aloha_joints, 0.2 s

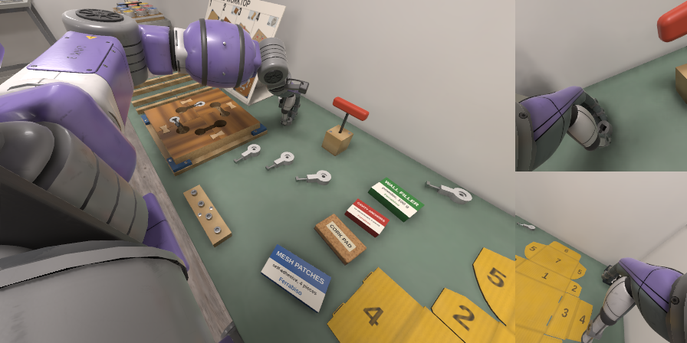R joints 118 117 -38 127 107 -93 26, 277 -417 283, 0 0 -100, 99 -17 0, 96, tips 15 -12 123, 21 106 124, 4 106 125, -13 107 122. L joints 128 77 -107 99 59 -55 57, 555 434 20, 0 0 -100, -93 -38 0, 23, tips 15 -27 124, 24 -64 125, 6 -64 125, -10 -40 64. Torso joints 353. Base. Head 53 49. Camera 154 62 380, 39 52 -76, 80 -60 0
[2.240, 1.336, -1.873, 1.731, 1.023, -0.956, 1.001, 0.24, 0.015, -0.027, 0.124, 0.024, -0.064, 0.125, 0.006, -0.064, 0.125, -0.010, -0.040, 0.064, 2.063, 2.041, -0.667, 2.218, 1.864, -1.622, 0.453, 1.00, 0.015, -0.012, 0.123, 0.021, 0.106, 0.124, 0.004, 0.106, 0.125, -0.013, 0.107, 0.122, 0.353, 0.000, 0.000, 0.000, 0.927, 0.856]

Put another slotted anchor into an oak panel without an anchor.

[2.240, 1.336, -1.873, 1.731, 1.024, -0.957, 1.000, 0.08, 0.016, -0.038, 0.121, 0.023, -0.059, 0.124, 0.006, -0.059, 0.123, -0.010, -0.040, 0.061, 2.063, 2.041, -0.667, 2.218, 1.864, -1.622, 0.453, 1.00, 0.015, -0.012, 0.123, 0.021, 0.106, 0.124, 0.004, 0.106, 0.125, -0.013, 0.107, 0.122, 0.353, 0.000, 0.000, 0.000, 0.925, 0.856]
